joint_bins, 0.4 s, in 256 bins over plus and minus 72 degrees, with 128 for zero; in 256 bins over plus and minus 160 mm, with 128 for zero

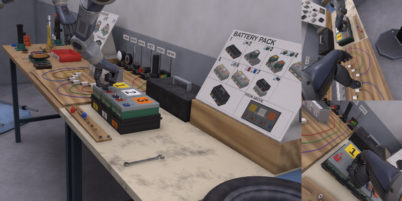R joints 24 86 -134 97 26 -47 107, 484 -85 104, 0 1 -100, 99 15 0, 0, tips 17 35 105, 19 56 108, 7 45 63, -10 43 56, -22 42 51. L joints 68 68 -79 99 86 -89 -47, 419 270 251, -7 25 -97, -25 93 26, 85, tips 15 3 124, 21 -97 125, 4 -97 125, -12 -98 122, -27 -94 107. Torso joints 679. Base. Camera -90 -1344 534, 50 80 -32, 86 -51 6

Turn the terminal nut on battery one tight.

114 108 154 113 149 71 161 0 128 128 128 128 128 128 128 128 128 128 128 128 128 128 128 128 128 128 128 128 128 128 226 128 128 128 128 128 128 128 128 128 128 128 128 128 128 128 129 128 128 128
